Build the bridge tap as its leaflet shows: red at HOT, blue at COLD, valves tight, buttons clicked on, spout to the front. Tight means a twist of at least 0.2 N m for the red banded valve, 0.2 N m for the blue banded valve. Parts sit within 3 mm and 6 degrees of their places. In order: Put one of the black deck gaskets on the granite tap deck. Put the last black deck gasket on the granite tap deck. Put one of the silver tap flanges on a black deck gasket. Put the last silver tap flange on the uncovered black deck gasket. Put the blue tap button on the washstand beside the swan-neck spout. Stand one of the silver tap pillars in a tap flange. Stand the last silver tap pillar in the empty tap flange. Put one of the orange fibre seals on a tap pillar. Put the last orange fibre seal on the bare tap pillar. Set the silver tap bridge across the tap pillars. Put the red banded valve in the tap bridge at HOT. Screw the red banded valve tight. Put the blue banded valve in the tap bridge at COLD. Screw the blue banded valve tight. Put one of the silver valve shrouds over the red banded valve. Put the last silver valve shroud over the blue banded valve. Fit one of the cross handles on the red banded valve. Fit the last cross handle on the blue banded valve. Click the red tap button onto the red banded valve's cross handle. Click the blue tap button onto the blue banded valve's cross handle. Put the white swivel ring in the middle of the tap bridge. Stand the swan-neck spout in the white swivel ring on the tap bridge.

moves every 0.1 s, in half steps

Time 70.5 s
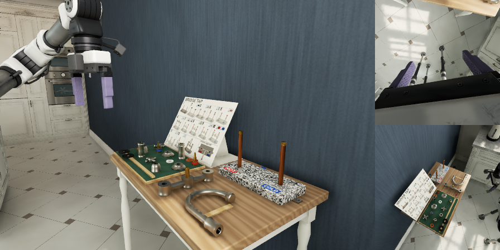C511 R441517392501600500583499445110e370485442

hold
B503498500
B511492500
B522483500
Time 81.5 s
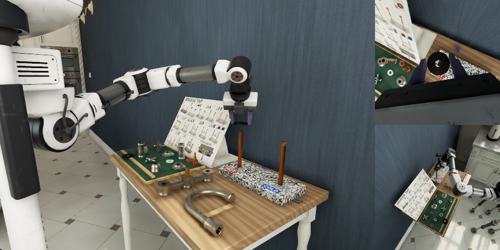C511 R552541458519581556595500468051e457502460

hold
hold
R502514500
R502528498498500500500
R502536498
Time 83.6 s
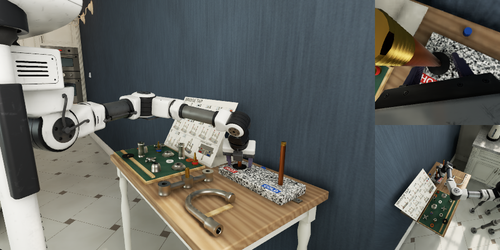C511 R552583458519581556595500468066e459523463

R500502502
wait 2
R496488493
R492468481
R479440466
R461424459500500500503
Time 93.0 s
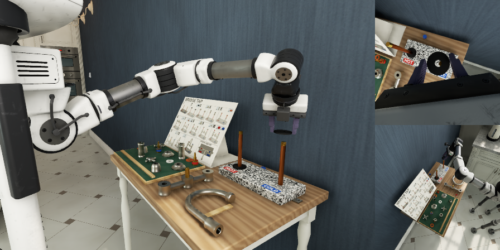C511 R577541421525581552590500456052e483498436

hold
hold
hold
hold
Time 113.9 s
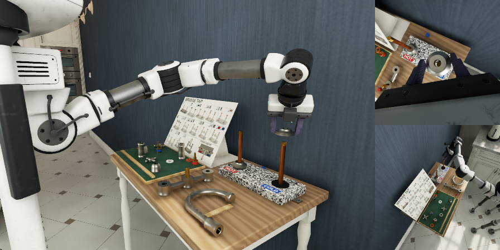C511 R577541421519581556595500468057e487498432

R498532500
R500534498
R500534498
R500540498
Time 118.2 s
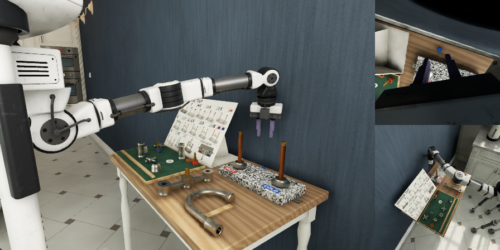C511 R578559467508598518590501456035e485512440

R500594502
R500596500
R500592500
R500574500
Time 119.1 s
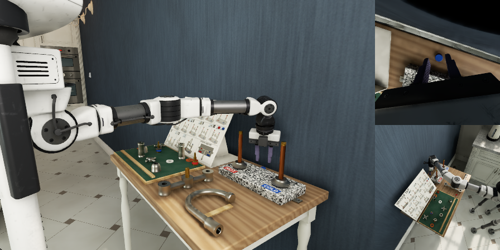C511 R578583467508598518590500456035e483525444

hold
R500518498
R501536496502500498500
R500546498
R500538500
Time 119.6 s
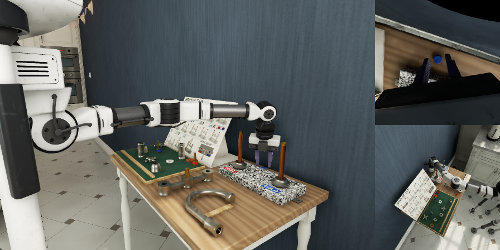C511 R578589466509598519590500456035e483528445

R500524500
hold
hold
R500500500500500500464
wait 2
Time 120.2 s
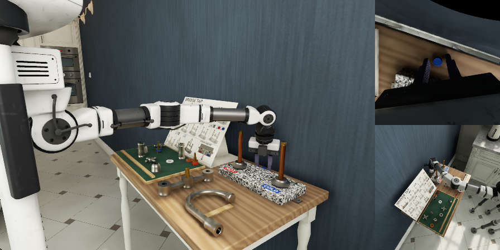C511 R578592466509598519590500456035e483529445

hold
hold
hold
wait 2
R500482500
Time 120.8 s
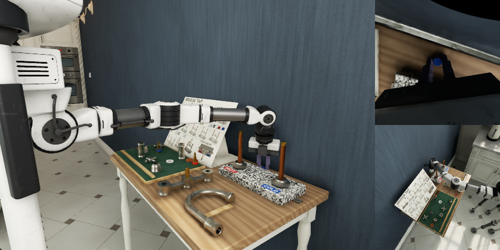C511 R578592466509598519590500456021e483529445

R500462500
R500430500
R498408498
R497392495e500456498
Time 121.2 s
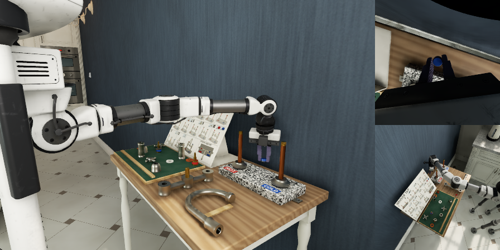C511 R578579466510598519590500456021e482523445

R494394489500498500500e497452496
R488416480500494502500e494462499
R479442468500490502500e486468509
R467480448500484500500
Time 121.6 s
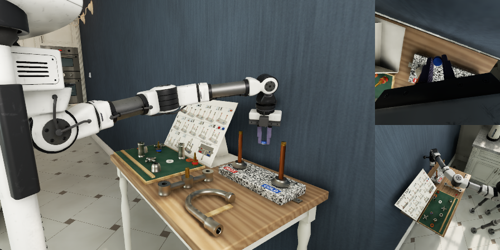C511 R576562462509598519591500459021e481515445

R456510433500478500500
R440526425500474500500
R430532425498472502500
R419532431498472502500
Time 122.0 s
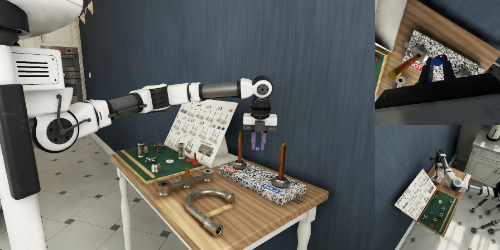C511 R564565448506598521597500475021e472515453

R412532436498472502500
R405532446500472500500
R403532454500472500500e446520536
R409530465498474500500
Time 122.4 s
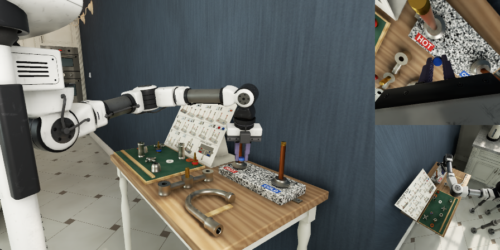C511 R546571437502598522600499494021e461517461

R420532476498478502500
R442550485498484502500
R463570491498490502500
R483568495
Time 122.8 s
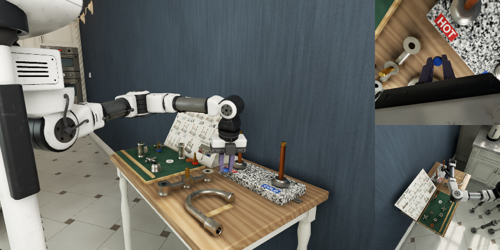C511 R533581434499598521600500506021e454522465

R493550497500498500500
R498526498
R500510500
hold
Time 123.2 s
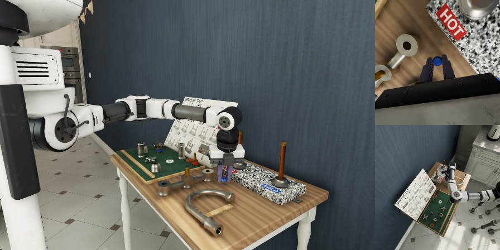C511 R532588433499598521600500507021e454525465

hold
hold
R500510500
R502520498
R502522498
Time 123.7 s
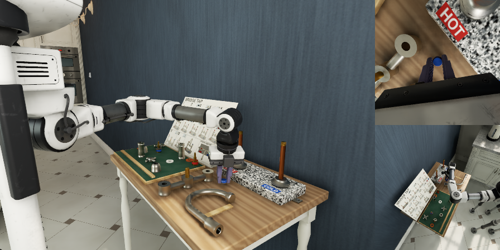C511 R532590433498598521600500507021e454526465

R502516500500500500513
hold
R500504500
hold
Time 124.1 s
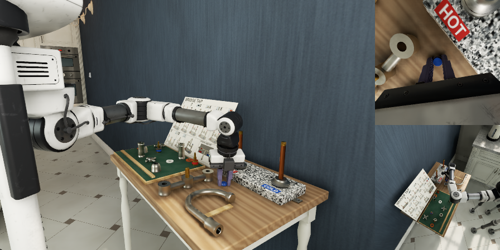C511 R532592433498598521600500507021e454527465

hold
hold
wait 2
R502486498
R499464496500500500513
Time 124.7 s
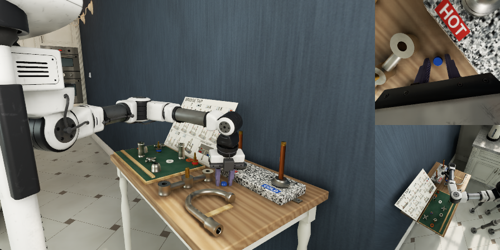C511 R532591433498598521600500507034e454527465

R491436504498500498500
R479420519496498499500
R463432548494496499500e445476519
R452454573492496500500e424492526
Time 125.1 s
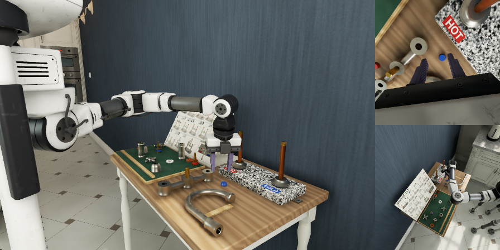C511 R529577437499598518600500508046e448521467

R443472591492494500500e411498526
R442478596492494500500e409502523
R442482594492494500500
R442484596492494500500
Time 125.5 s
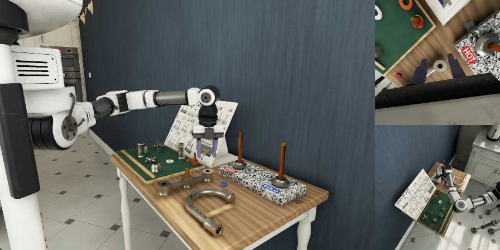C511 R517572456499599512599500512046e431521472

R442484594491494498500
R442482594491494498500
R442482594492494500500
R443482593492496500500
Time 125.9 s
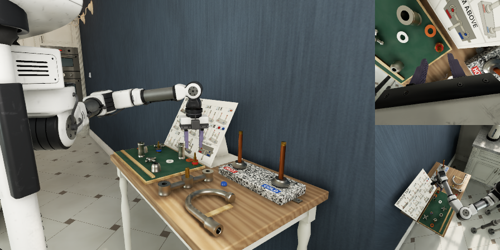C511 R506569475500600506599499516046e416521473

R445486593492496500500
R446490586491494498500
R458500566494496499500
R474508542496498501500
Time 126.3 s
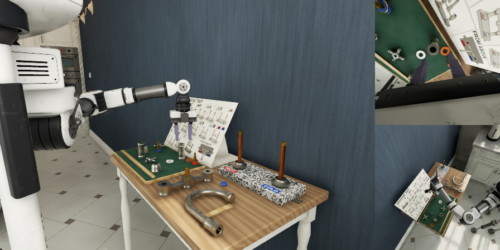C511 R496567492501600500598499519046e407522473

R488510521
R495506507500498500500
hold
hold
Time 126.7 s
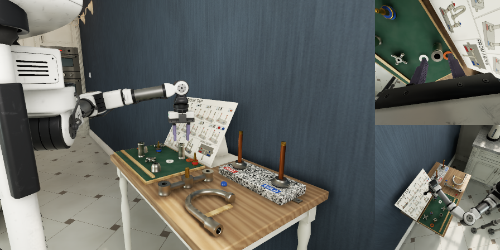C511 R494568495500600500598500520046e407522473

hold
R500510502
R500520502
R500536502
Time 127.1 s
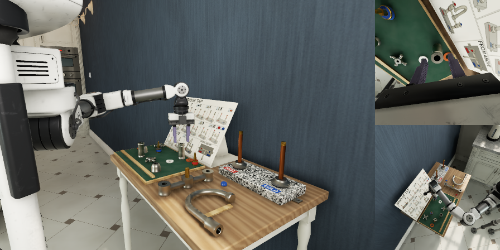C511 R494571495500600500598500520046e407523473

R500544500
R500538500
R500526500
R500512500
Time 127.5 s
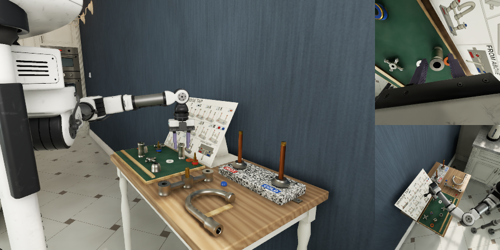C511 R494578495500600500598500520046e406527473

hold
hold
R500500500502500500460
R500500500502500500460
R500500500500500502460
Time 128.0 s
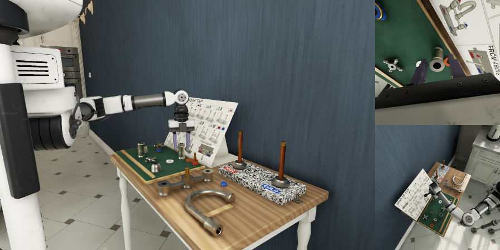C511 R494578495501600501598499520046e406527473

hold
R500500500500500500463
hold
hold
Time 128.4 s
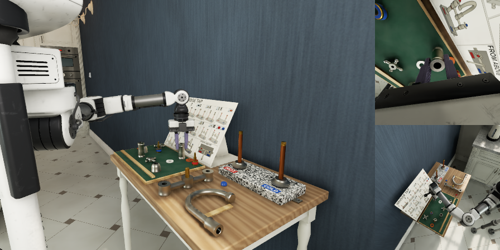C511 R494578495500600500598500520029e406527473

hold
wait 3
R507486496e506502501
R518470488
R540450474
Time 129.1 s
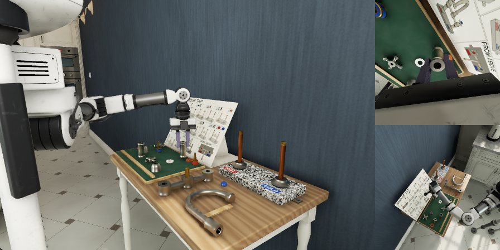C511 R496574493500600500598500520029e408527473

R558436462
R572430453
R576432450e571446496
R577434450e571436490
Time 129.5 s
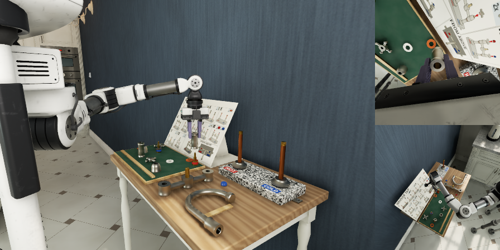C511 R510561484500600500598500520029e420518473

R577434450e573440485
R577434450
R577434450
R577434448
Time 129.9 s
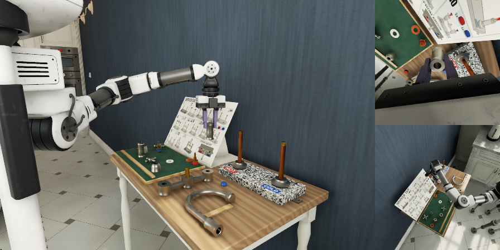C511 R526548473500600500598500520029e435508469

R575434448
R577436448
R576436450500502500500
R576440452
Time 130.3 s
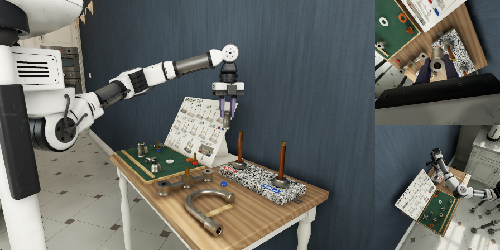C511 R541535463500600500598500519029e452501462

R570446453
R554466463
R534488477
R514500491
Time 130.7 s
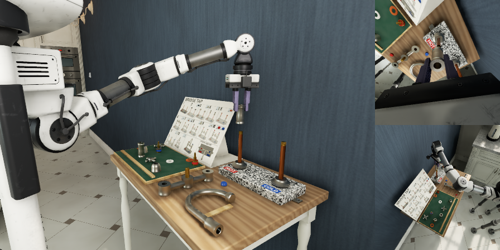C511 R551530456500600500598500519029e464498454

R505500497
hold
hold
R500512502
R501526504
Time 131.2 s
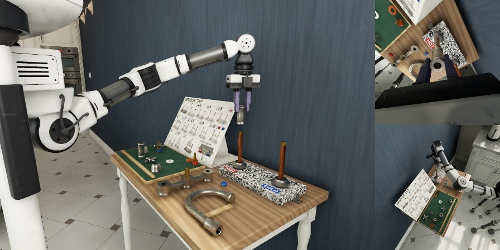C511 R551531456500600500598500519029e464498454

R501536504
R500536502
R500532500
R500532500
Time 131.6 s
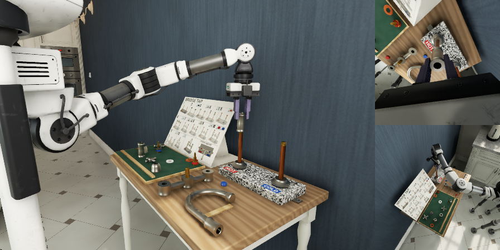C511 R552538457500600500598500519029e464501456

R500548500
R500566500
R500578500
R500580500502500498500
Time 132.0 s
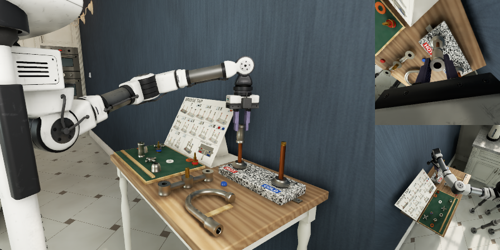C511 R551550456500600500598500519029e462507458

R500578502
R500574502
R500558500
R500540500500500500513
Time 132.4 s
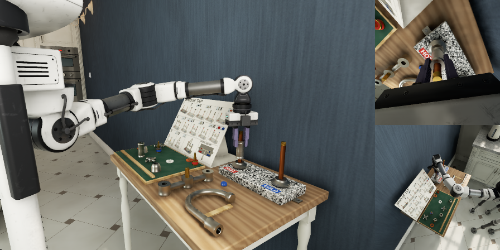C511 R551565457501600501598499519029e461515461

R500518500
R500506500
hold
hold
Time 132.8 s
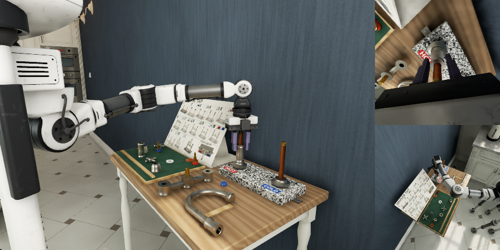C511 R551568457501600501598499519042e461516461

hold
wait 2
R500482500
R500458500
R498424498
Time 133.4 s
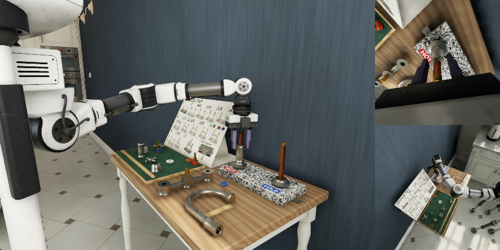C511 R551564457501600501598499519042e461514461

R492402502500500500504
R473394510
R451402518
R425434532
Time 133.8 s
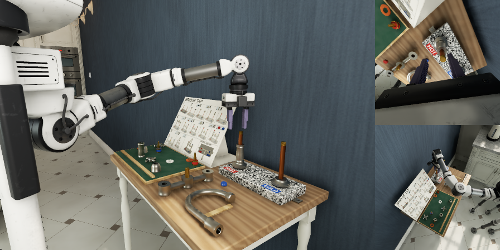C511 R546544458501600501598499519046e457504460

R404470540
R395502546
R393520544
R393528544
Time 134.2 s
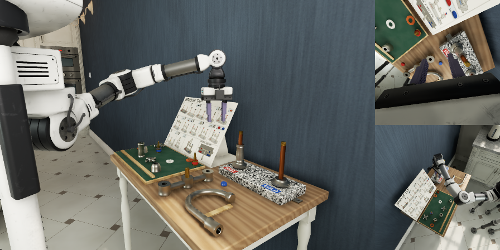C511 R527542467501600501598499519046e437503467

R393530544e391502518
R395530546498498502500e396496509
R393530544e399504504
R395532544e396518501
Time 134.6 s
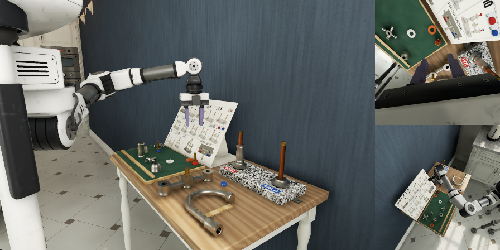C511 R505548476500600501598500520046e416504470

R393530544
R395530546
R395530546
R395530544498500500500
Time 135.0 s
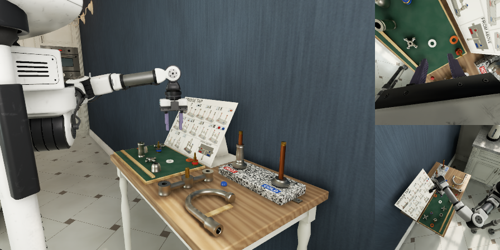C511 R484554486500600501598500520046e395509469

R393528544
R393528544
R395530544
R398532541
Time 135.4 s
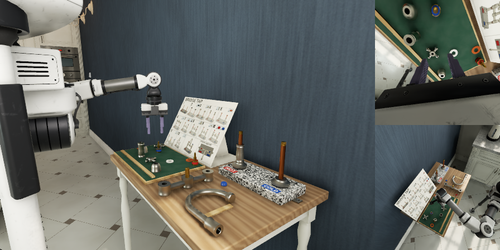C511 R463560495501600500598499520046e378514463

R404534540
R429532531
R455530519
R481518508
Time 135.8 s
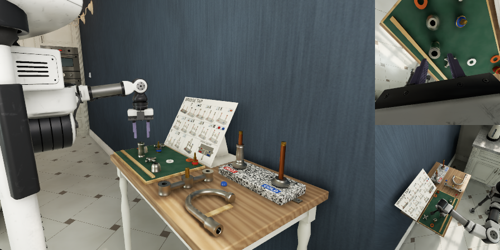C511 R448567501500600500598500520046e368518459

R493508504
hold
R500500500
hold
R500504500
R500514502
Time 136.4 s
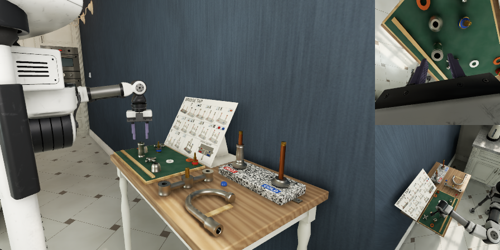C511 R447568502500600500598500520046e367518458

R500530502
R500544502
R498544500
R498534500
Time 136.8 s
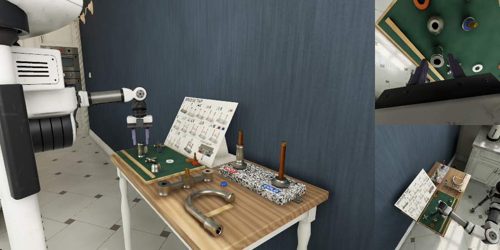C511 R447575502500600500598500520046e367522458

R500520500
hold
hold
R500500500500500500460
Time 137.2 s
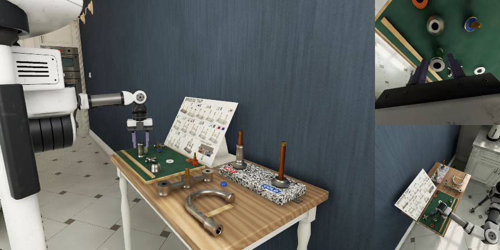C511 R447578502500600500598500520046e367523458

R500500500500500500460
R500500500500500500460
R500500500500500500464
hold
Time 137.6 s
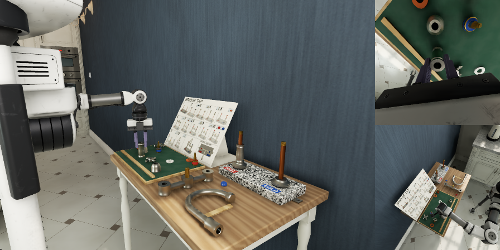C511 R447578502500600500598500520029e367523458

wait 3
R505484497
R516466491
R543450473
R568446455
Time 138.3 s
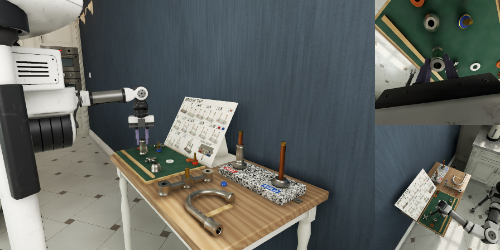C511 R450572500500600500598500520029e369520460

R589452445
R594458442
R596464440
R596464440500500500500
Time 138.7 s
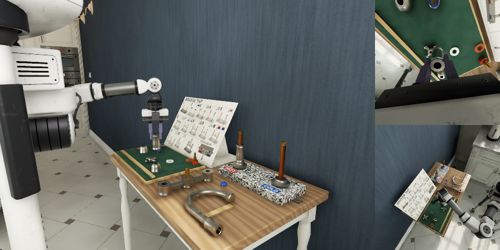C511 R468564488500600500598500520029e381514465

R598466439
R598466439
R598466439
R596464440
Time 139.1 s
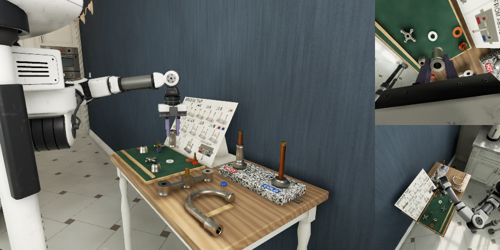C511 R488557475500600500598500520029e398509470

R596466440
R596466440
R596466440
R596464440
